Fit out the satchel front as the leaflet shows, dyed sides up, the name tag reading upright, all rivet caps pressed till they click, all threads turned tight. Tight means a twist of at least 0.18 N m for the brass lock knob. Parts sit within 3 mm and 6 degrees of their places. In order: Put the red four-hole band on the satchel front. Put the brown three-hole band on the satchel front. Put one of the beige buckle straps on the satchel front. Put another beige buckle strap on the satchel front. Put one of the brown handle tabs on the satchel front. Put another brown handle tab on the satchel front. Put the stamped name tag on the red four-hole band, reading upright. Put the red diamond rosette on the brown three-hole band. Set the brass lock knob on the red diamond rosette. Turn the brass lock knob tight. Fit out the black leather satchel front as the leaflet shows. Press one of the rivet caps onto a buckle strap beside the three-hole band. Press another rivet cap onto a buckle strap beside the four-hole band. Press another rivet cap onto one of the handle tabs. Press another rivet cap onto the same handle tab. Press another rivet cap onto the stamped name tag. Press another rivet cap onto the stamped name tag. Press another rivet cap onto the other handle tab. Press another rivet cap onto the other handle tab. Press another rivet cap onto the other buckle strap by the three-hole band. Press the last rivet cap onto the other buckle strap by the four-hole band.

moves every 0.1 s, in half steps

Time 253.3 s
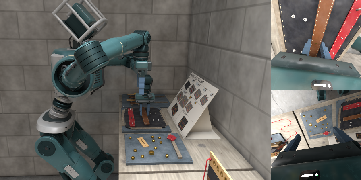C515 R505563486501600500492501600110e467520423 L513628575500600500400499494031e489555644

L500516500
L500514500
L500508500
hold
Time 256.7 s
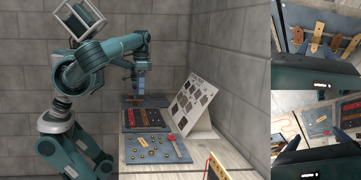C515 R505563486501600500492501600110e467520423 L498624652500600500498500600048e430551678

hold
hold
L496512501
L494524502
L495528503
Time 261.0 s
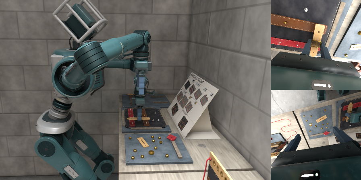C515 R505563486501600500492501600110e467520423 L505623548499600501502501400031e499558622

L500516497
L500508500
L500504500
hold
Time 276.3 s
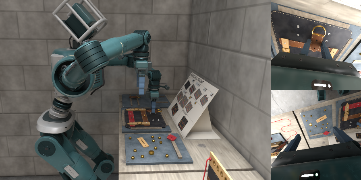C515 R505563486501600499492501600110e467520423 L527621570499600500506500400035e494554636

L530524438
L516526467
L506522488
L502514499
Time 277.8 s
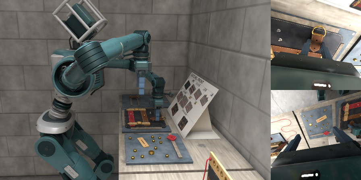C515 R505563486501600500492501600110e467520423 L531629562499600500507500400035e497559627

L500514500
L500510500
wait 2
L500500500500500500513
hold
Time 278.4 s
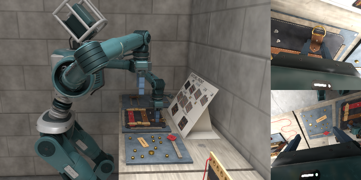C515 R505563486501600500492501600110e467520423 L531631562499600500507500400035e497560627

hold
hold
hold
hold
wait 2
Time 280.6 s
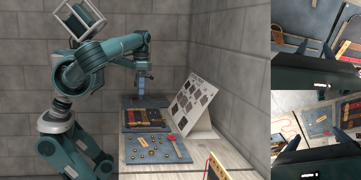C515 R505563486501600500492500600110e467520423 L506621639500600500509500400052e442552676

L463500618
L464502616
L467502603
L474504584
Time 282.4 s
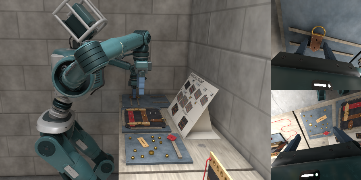C515 R505563486501600500492501600110e467520423 L496630671499600500509500400052e425552678

hold
hold
hold
L500500500500500500473
hold
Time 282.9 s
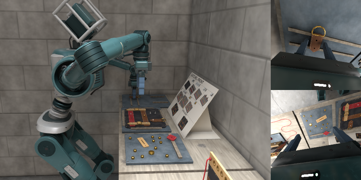C515 R505563486501600500492501600110e467520423 L496630671499600500509500400046e425552678

hold
hold
hold
hold
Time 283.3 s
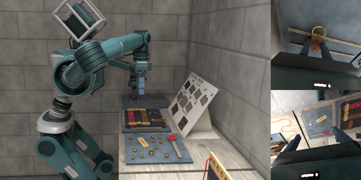C515 R505563486501600500492501600110e467520423 L496630671499600500509500400035e425552678

L500488500
L499468498
L508456477
L523460442
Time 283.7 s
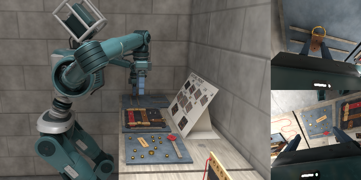C515 R505563486501600500492501600110e467520423 L497623668500600500509500400035e424551678

L539472412
Re501500502 L545488393501502502500e570498495
L549496385e584496490
L547498386e590496486
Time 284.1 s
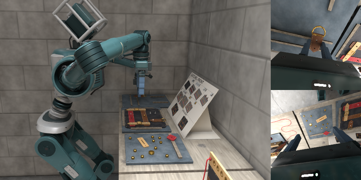C515 R505563486501600499492501600110e467520423 L507621645499600500508501400035e438551677

L546502385
L549500385
L546500385499502498500
L548500384
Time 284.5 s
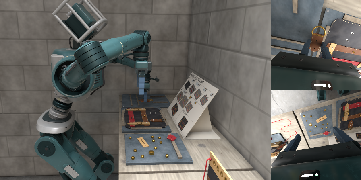C515 R505563486501600499492501600110e467520423 L516621620500600500507500400035e459552670

L549500385e600502440
L548500384e593500435
L543504394e581504434
L535516414498502501500e566512437
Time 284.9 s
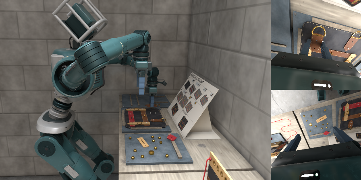C515 R505563486501600499492501600110e467520423 L526622597500600500507500400035e479553657

L524524444e541512457
L510526473
L504520492
L502512499
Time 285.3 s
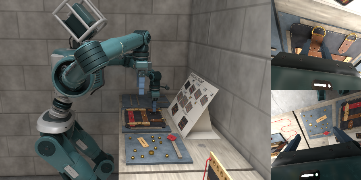C515 R505563486501600499492501600110e467520423 L528627591499600500507500400035e484555650

L500504500
hold
hold
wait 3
L501506502
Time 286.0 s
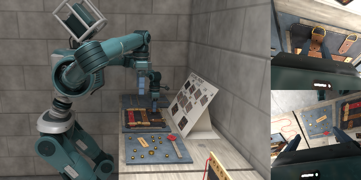C515 R505563486501600500492501600110e467520423 L528627591499600500506500400035e484555650

L501510502
L501512502
L500512500
L500514500
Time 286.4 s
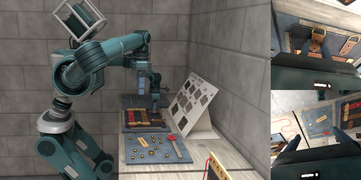C515 R505563486501600500492501600110e467520423 L529629592499600500506500400035e484556650

L500514500
L500510500
hold
hold
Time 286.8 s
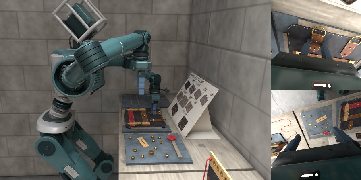C515 R505563486501600500492501600110e467520423 L528631592499600500506500400035e484557650

L500500500500500500513
hold
hold
hold
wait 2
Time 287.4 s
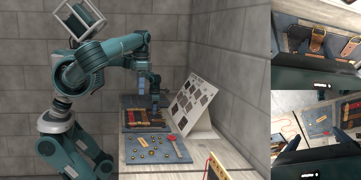C515 R505563486501600500492501600110e467520423 L528631592499600500506500400048e484557650

L500482500
L501462502
L506442508
L511432519
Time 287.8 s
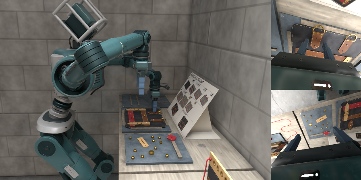C515 R505563486501600500492501600110e467520423 L529624593499600500507500400048e484555651

L524430542
Re501500502 L536440562e485468518
L549452578500500500500
L554460584
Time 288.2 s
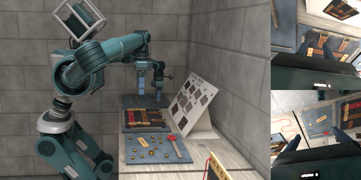C515 R505563486501600500492501600110e467520423 L537611605500600500506500400048e481548654

L552464585
L548468579
L536476558
L524484537
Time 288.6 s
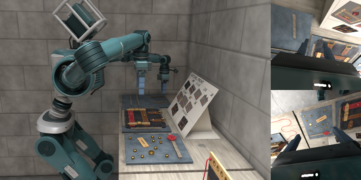C515 R505563486501600500492501600110e467520423 L546604621499600499506500400048e480547655

L513494518
hold
L500500500
hold
B500501500
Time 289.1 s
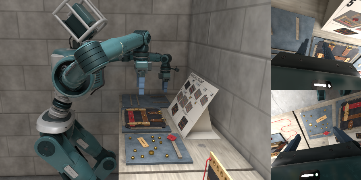C515 R505563486501600500492501600110e467520423 L548603623500600500506500400048e480547655

B498504500
B496511499
B494519499
B492526499
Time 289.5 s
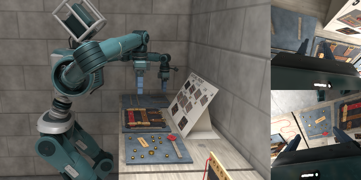C515 R503563490501600500492500600110e465520427 L546603627500600500506500400048e479547659

B490530499
B489533498
B490532498
B491530499
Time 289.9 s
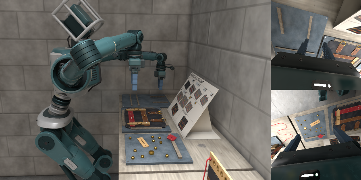C515 R497563502501600500493501600110e459520439 L541603639500600500506500400048e474547672

B492526499
B493520499
B496512499
hold
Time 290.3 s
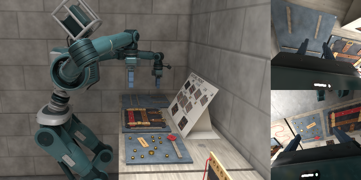C515 R493563511501600499493501600110e455520448 L538603648500600500506500400048e471547680

hold
hold
hold
hold
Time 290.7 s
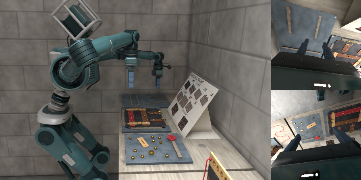C515 R494563511501600500493501600110e455520448 L538603647500600500506500400048e471547680

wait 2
R500502500
R504506499500498500500
R512516499
R520528498503496500500e512522496
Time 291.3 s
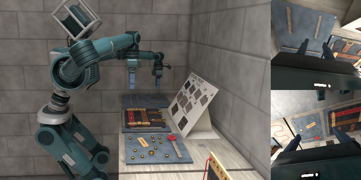C515 R495566511501600500492500600110e456521448 L538603647500600500506500400048e471547680

R528542498504492499500e517532496
R533552494504490499500e517536496
R534562493503490500500e519540496
R535570490503490500500e514544492
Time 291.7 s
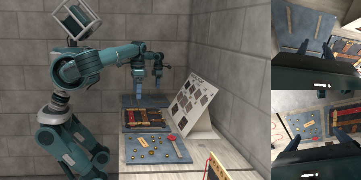C515 R502577510500600502485498599110e460528447 L538603648500600500506500400048e471547680

R534580486502490499500e511548492
R529586482502490499500e509556491
R525586480502488499500e503554490
R520586476499488498500e498548490
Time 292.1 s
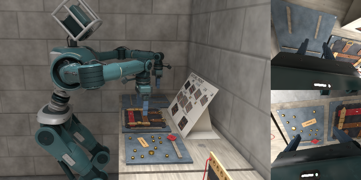C515 R508596506500600503477497597110e462539446 L538603647500600500506500400048e471547680

R514582475499490498500e493542490
R507578475497490500500e495542493
R503570476497492500500e493538493
R500558478497492500500e490528492
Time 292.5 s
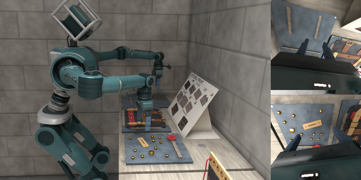C515 R510610501500600502471498596110e461548444 L538603647500600500506500400048e471546680

R499544481497494500500e492522496 Le498504501
R498530487497496500500e492518499
R498516494e496510498
Re500502500
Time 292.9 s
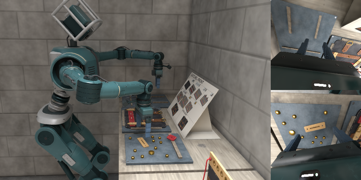C515 R509617498500600500467500595110e459552443 L538603647500600500506500400048e471547680

R500502500
hold
hold
R500516500
R500532500
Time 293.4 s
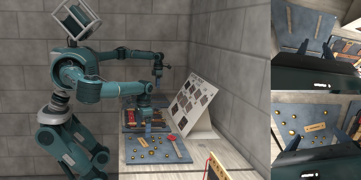C515 R509618498500600500468500595110e460552443 L538603648500600500506500400048e471547680

R500536500
R500526500
R500516500
R500508500
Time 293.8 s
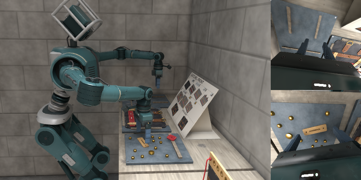C515 R509624498500600500468500595110e460554444 L538603647500600500506500400048e471547680

hold
hold
R500500500
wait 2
R502514496500498500500
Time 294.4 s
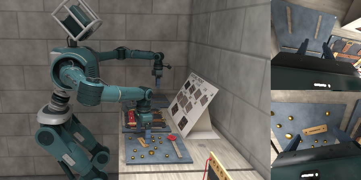C515 R509625498500600500467500595110e460554444 L538603647500600500506500400048e471547680

R503528493500496500500
R501532494
R500524497
R500514500
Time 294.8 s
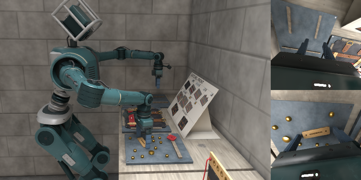C515 R510631497500600500466500594110e461556444 L538603647500600500506500400048e471547680

hold
hold
R500500500500500500472
hold
hold
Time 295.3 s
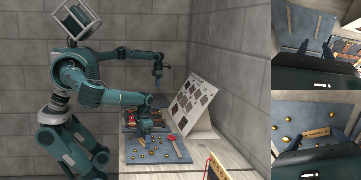C515 R510631497500600500466500594103e461556444 L538603647500600500506500400048e471547680

hold
hold
hold
R500496500
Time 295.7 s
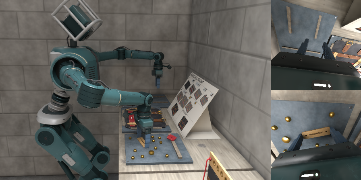C515 R510631497500600500466500594091e461556444 L538603648500600500506500400048e471547680

R500478500
R501460504500506500500
R496450522500526500500
R491450540500550500500
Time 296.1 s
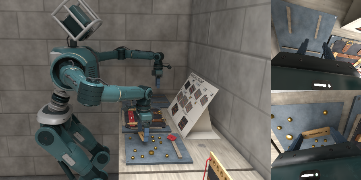C515 R509622500500600500478500598091e461554444 L538603647500600500506500400048e471547680

R489468554500568500500e529488517
R487488558500576503500
R486500561500578503500
R486502564500578500500
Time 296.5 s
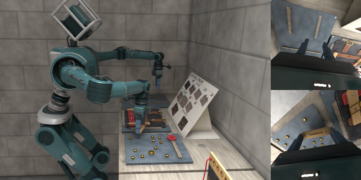C515 R506620512500600500533500594091e468553449 L538603647500600500506500400048e471547680

R486500564500578500500
R486500561500578500500
R488500562500580500500
R488500562500580500500
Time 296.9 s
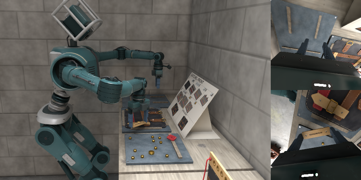C515 R504620526500600500580500561091e476555456 L538603647500600500506500400048e471547680

R486500561500580500500e539504541
R486500561500578500500e538502544
R486500564500578500500
R486500561500580500500
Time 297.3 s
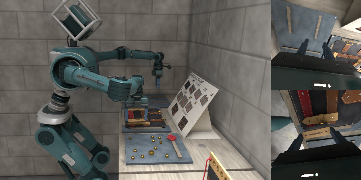C515 R501620539500600500600500507091e485557465 L538603647500600500506500400048e471547680

R486500561500580500500
R486500561500578500500
R486500564500580500500
R488500562500580500500
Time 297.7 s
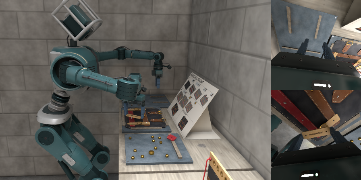C515 R498620552500600500587500451091e491560477 L538603647500600500506500400048e471547680

R486500561500580500500
R486500561500580500500e522508560
R488500562500580500500
R488500562500578500500
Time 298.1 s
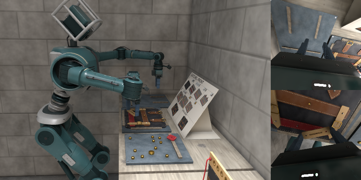C515 R496620565500600500545500411091e496562489 L538603648500600500506500400048e471547680

R487508558500572500500
R488514550500562500500
R492520530500542500500
R496520512500520500500
